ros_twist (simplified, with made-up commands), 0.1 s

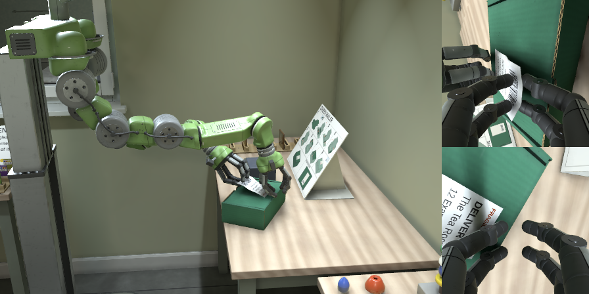R 721 -163 876, 29 -1 -96, 96 -3 29, 16, tips 19 -16 146, 18 16 147, -18 16 147, -18 -18 148. L 608 -88 894, 62 -44 -65, -53 37 -76, 7, tips 19 13 146, 18 -10 145, -18 -11 145, -18 11 145. Base. Camera 265 -1641 1599, 16 93 -34, 98 -17 -2

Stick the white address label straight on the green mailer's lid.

right_twist: {linear: {x: 0.003, y: 0.003, z: 0.068}, angular: {x: 0.00, y: 0.00, z: 0.00}}
right_gripper: {position: 0.022}
right_thumb: {thumb_x: 0.000, thumb_y: 0.000, thumb_z: 0.000}
right_index: {index_x: 0.000, index_y: 0.000, index_z: 0.000}
right_middle: {middle_x: 0.000, middle_y: 0.000, middle_z: 0.000}
right_ring: {ring_x: 0.000, ring_y: 0.010, ring_z: -0.009}
left_twist: {linear: {x: 0.093, y: 0.183, z: 0.096}, angular: {x: 0.12, y: 0.41, z: -0.54}}
left_gripper: {position: 0.009}
left_thumb: {thumb_x: 0.000, thumb_y: 0.011, thumb_z: 0.005}
left_index: {index_x: 0.000, index_y: -0.024, index_z: 0.006}
left_middle: {middle_x: 0.000, middle_y: -0.021, middle_z: 0.015}
left_ring: {ring_x: 0.000, ring_y: 0.035, ring_z: 0.015}
cmd_vel: {linear: {x: 0.000, y: 0.000}, angular: {z: 0.00}}
